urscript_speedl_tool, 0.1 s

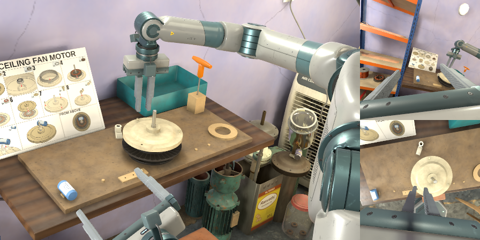R -45 707 1343, 0 100 1, 93 0 37, 22. L -74 613 774, -54 8 84, 74 -43 51, 128. Base. Camera 920, 5 48 87, 100 -10 0

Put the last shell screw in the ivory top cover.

speedl(in_tool([-0.162, -0.026, 0.130, -0.02, 0.00, 0.33]), a=5) # right
rq_move(211) # right
speedl(in_tool([0.001, -0.002, -0.004, 0.00, 0.00, 0.00]), a=5) # left
rq_move(0) # left
set_base([0.000, 0.000, 0.00])
